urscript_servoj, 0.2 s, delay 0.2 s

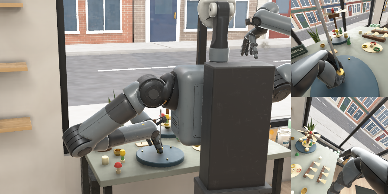R joints 33 112 0 122 103 -76 41, 492 -322 454, 0 0 -100, 100 0 0, 96, tips 17 -13 122, 29 106 123, 6 107 125, -18 107 121. L joints -1 59 -42 135 15 -48 72, 431 109 47, -2 -42 -91, -100 7 -1, 18, tips 16 -27 123, 25 -61 125, 6 -62 124, -13 -40 63. Torso joints 675. Base. Camera -1097 447 670, 96 -17 -24, -17 -98 1
servoj([0.5788, 1.9608, -0.0040, 2.1292, 1.8053, -1.3200, 0.7078]) # right
rq_move(0) # right
set_thumb([0.017, -0.013, 0.122]) # right
set_index([0.029, 0.106, 0.123]) # right
set_middle([0.006, 0.107, 0.125]) # right
set_ring([-0.018, 0.107, 0.121]) # right
servoj([-0.0198, 1.0296, -0.7350, 2.3559, 0.2612, -0.8444, 1.2587]) # left
rq_move(208) # left
set_thumb([0.016, -0.027, 0.123]) # left
set_index([0.025, -0.061, 0.125]) # left
set_middle([0.006, -0.062, 0.124]) # left
set_ring([-0.013, -0.040, 0.063]) # left
set_torso([0.675])
set_base([0.000, 0.000, 0.0000])

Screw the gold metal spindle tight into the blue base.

servoj([0.5896, 1.9817, -0.0201, 2.1311, 1.8200, -1.3055, 0.7043]) # right
servoj([0.4338, 1.3042, -0.9540, 2.2605, 1.2040, -0.5653, 0.4370]) # left
rq_move(247) # left
set_thumb([0.021, -0.061, 0.109]) # left
set_index([0.023, -0.040, 0.116]) # left
set_middle([0.006, -0.043, 0.116]) # left
set_ring([-0.013, -0.041, 0.058]) # left
set_base([0.000, 0.000, -0.0006])
